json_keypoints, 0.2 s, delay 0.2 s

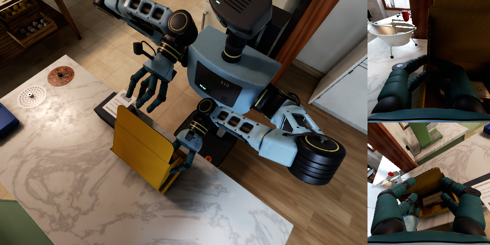R 403 -91 1175, 87 2 -49, -21 -89 -41, 48, tips 19 -32 131, 19 32 131, -19 33 131, -19 -32 131. L 469 73 1024, 96 6 -28, 7 -100 3, 0, tips 19 6 130, 19 -7 130, -19 -7 130, -19 5 130. Base. Camera 553 165 1616, -35 -25 -90, -62 78 3
{"right": {"points": [298.7, -93.7, 1234.2, 410.4, -61.1, 1189.1, 395.8, -121.7, 1161.1], "thumb": [18.6, -32.4, 130.9], "index": [18.6, 32.1, 131.1], "middle": [-18.6, 33.3, 131.1], "ring": [-18.6, -32.0, 131.0]}, "left": {"points": [354.3, 65.2, 1057.8, 469.9, 62.5, 1024.5, 468.5, 82.5, 1023.8], "thumb": [18.5, 5.6, 129.8], "index": [18.6, -6.8, 130.5], "middle": [-18.6, -7.3, 130.1], "ring": [-18.6, 5.0, 130.0]}, "base": [0.0, 0.0, 0.000]}

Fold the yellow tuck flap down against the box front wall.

{"right": {"points": [342.4, -57.9, 1343.5, 457.8, -38.9, 1299.7, 422.1, -66.6, 1247.8], "thumb": [18.6, -32.8, 130.8], "index": [18.6, 32.7, 131.0], "middle": [-18.6, 33.2, 131.2], "ring": [-18.6, -32.5, 130.8]}, "left": {"points": [354.0, 65.1, 1057.4, 469.7, 62.2, 1024.2, 468.3, 82.1, 1023.5], "thumb": [18.6, -16.2, 116.2], "index": [18.6, 26.4, 106.0], "middle": [-18.6, 25.5, 105.3], "ring": [-18.6, -25.8, 107.2]}, "base": [-0.1, 0.1, 0.000]}
